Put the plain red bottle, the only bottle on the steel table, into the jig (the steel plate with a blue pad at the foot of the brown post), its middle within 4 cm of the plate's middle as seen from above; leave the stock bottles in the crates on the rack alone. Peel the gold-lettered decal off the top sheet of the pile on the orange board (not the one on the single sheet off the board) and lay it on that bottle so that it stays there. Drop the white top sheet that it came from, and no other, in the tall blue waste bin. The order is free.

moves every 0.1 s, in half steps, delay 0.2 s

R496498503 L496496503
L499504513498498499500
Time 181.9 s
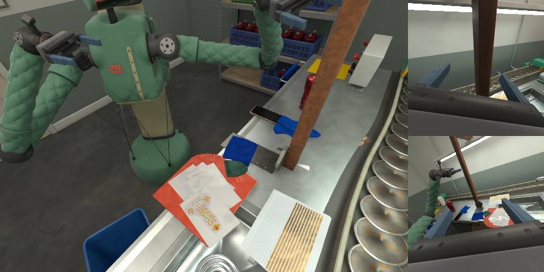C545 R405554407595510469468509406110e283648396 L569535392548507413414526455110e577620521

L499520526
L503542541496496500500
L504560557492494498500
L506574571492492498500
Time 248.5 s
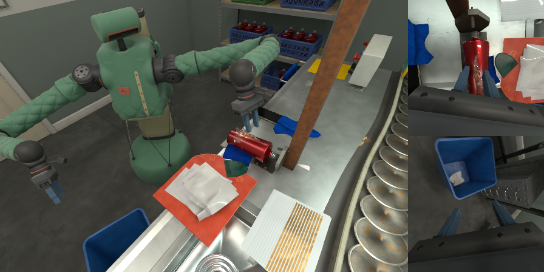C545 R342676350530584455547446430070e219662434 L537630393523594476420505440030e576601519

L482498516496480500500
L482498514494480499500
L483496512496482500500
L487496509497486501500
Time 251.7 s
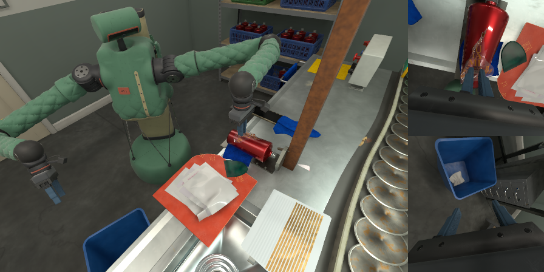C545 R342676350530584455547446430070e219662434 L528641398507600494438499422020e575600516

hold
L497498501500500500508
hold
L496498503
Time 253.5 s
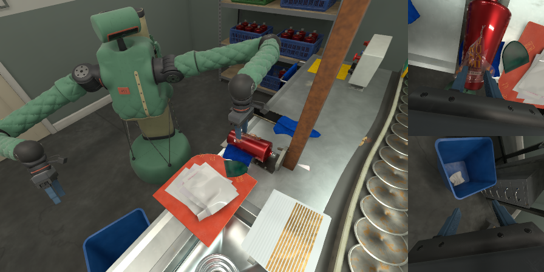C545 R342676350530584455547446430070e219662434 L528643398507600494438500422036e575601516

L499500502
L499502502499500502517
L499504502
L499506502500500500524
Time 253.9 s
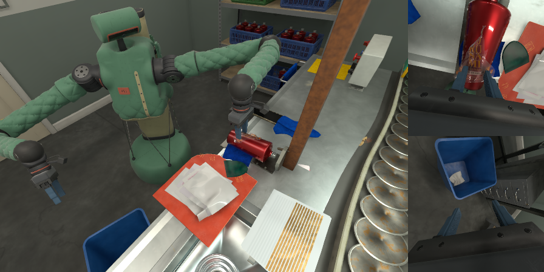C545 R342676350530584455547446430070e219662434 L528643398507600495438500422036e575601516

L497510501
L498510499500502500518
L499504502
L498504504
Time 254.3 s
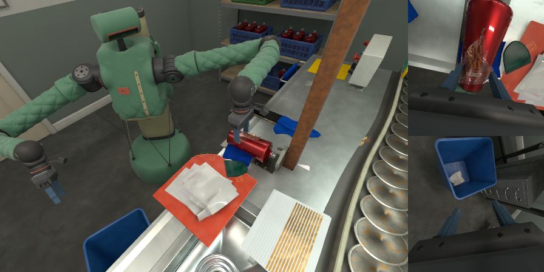C545 R342676350530584455547446430070e219662434 L528645398507600495438500422066e576602516

L496504503
L497504501
L497504501
hold
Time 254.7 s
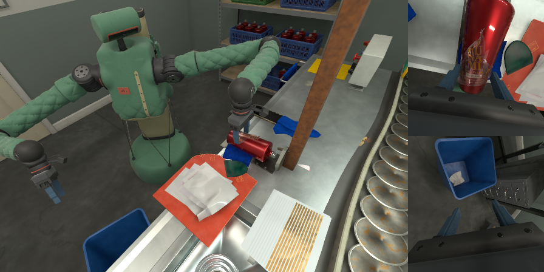C545 R342676350530584455547446430070e219662434 L528647398507600495437500422066e576602516

L499502502
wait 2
L498484499
L500466500499500502495
L504454495
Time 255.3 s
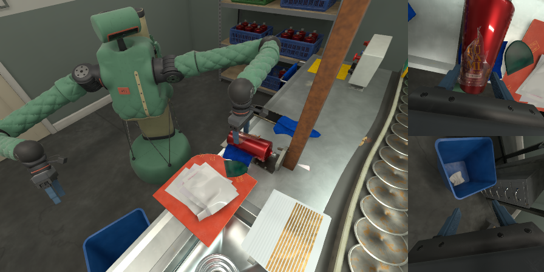C545 R342676350530584455547446430070e219662434 L528647398507600495437501422067e576603516

L511452492498500499483
L518454484
L526464481499500502491
L527472480
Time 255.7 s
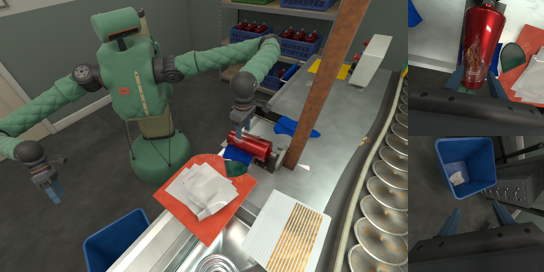C545 R342676350530584455547446430070e219662434 L530640397507600494437500422049e575599516

L523480484
L513486491
hold
hold
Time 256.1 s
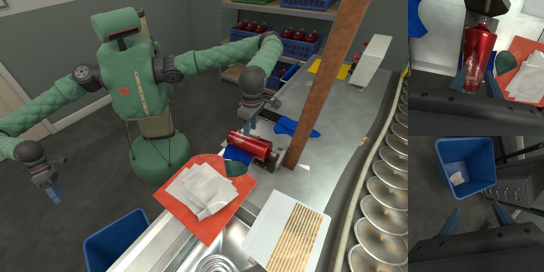C545 R342676350530584455547446430070e219662434 L535634392506600494437499422040e574596514

hold
L500496496499500493489e497492483
L503498488497500488476
L504498482496500485500
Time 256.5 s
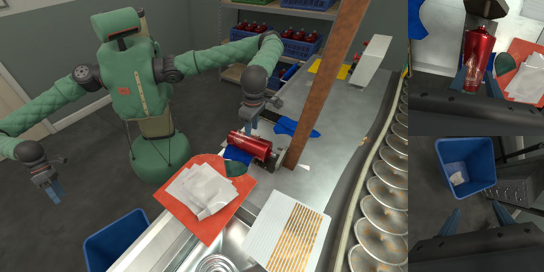C545 R342676350530584455547446430070e219662434 L536633392506600494437499422040e574596514

L506498483495500482468
L506502483495500482500
L507506486495500482500
L508516488497500488500
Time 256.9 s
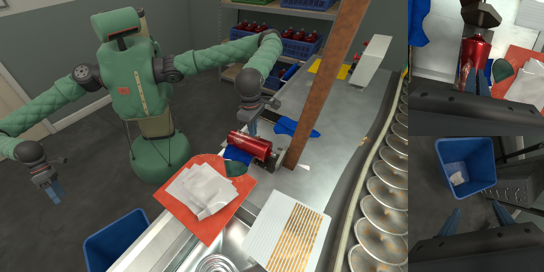C545 R342676350530584455547446430070e219662434 L538634388518598491438504422004e573593511

L510524494501500494500
L509522500501500498500
L507514503497500501504
L504504506494500504500
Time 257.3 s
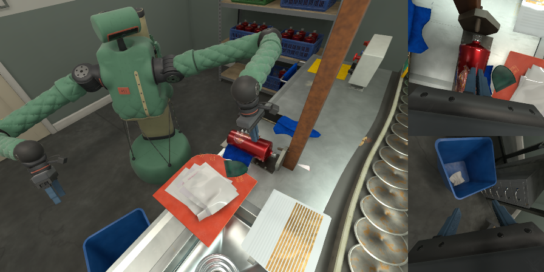C545 R342676350530584455547446430070e219662434 L540638385525596490438508422004e572591509

L503498508494500504505
L503496508494500504500
L504496506494500504500
L504496506496500505500
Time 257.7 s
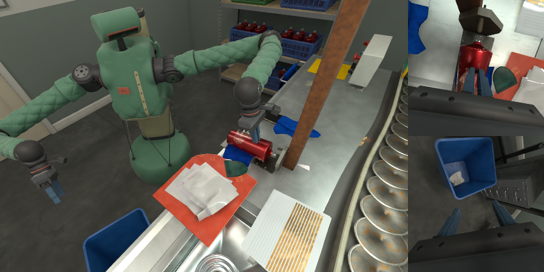C545 R342676350530584455547446430070e219662434 L541640386523596487438504422008e573595511

L501496507496500505504
L501496507494500504500
L501496507494500504500
L502496505494500504500
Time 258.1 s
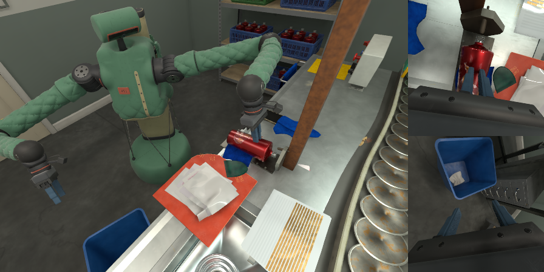C545 R342676350530584455547446430070e219662434 L542640387520597483438499422012e575598514

L500496504494500504503
L500498504496500505500
L500498504496500505500
L500496504494500504500
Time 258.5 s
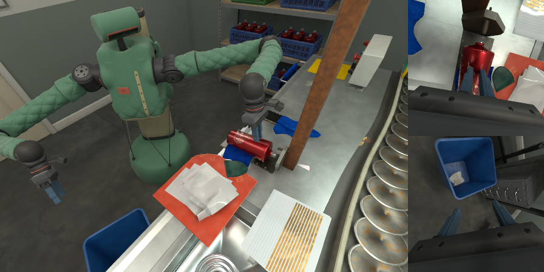C545 R342676350530584455547446430070e219662434 L543640388517596479438494422015e576602517

L498496504494500504500
L500498504496500505500
L500498504496500505504
L500498504494500504500
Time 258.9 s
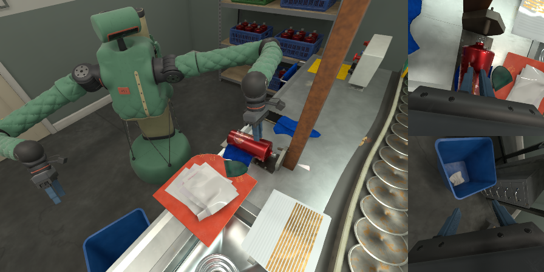C545 R342676350530584455547446430070e219662434 L543640389513596475438489422015e577606520

L500496504494500504505
L501496503494500504500
L499496502494500504500
L498498504494500504500
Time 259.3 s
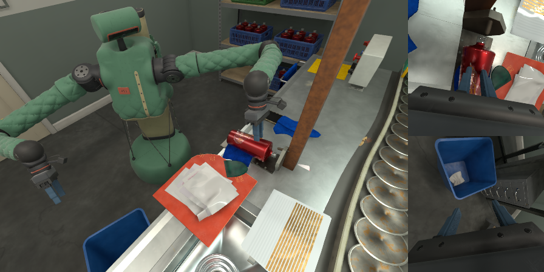C545 R342676350530584455547446430070e219662434 L543640389510595472439484423020e577610522

L500498504496500505500
L500496504496500505500
L498496504494500504504
L498498504494500504500
